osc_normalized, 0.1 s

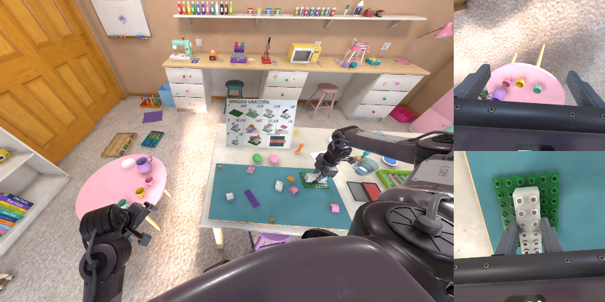R 347 -631 56, 0 0 -100, -91 41 0, 30. L 395 185 157, 27 -3 -96, -56 81 -18, 110. Base. Head -22 48. Camera 126 -32 731, 62 -25 -74, -38 -93 0

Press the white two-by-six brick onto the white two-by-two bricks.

[0.000, 0.000, 0.000, 0.000, 0.000, 0.000, 0.19, 0.000, 0.000, 0.000, 0.000, 0.000, 0.000, -1.00, 0.000, 0.000, 0.000, 0.000, 0.000]
